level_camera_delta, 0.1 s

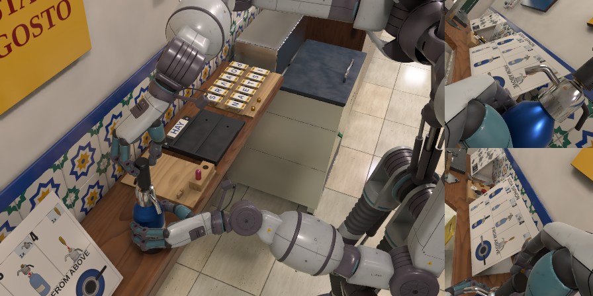R -163 716 736, -1 100 0, -87 -1 -50, 25, tips 20 34 153, 34 79 155, 9 79 154. L -165 911 735, -85 20 50, 51 1 86, 69, tips 22 -13 153, 29 -101 154, 6 -103 154. Base. Camera 1021, 2 67 74, 100 -3 0

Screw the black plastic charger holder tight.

R499500499501547500486t502502500i499498500m500501500 L500500500500500500485t502474498i500516498m500510498 B500500500
